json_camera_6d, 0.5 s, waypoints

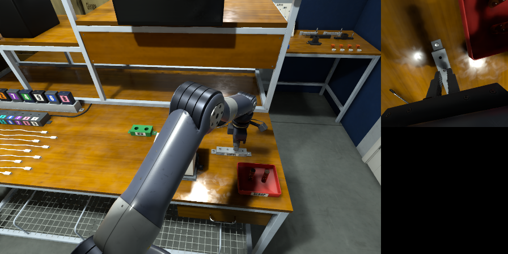R 193 80 875, 1 74 68, -12 67 -73, 15. Base. Camera 710, -3 -73 -68
{"arm": {"position": [0.193, 0.080, 0.875], "rotation": [0.993, 0.071, -0.096, -0.119, 0.672, -0.731], "gripper": 0.015}, "base": [0.000, 0.000, 0.000]}

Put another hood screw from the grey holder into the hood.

{"arm": {"position": [0.194, 0.092, 0.885], "rotation": [0.993, 0.072, -0.096, -0.120, 0.671, -0.732], "gripper": 0.015}, "base": [0.000, 0.000, 0.000]}
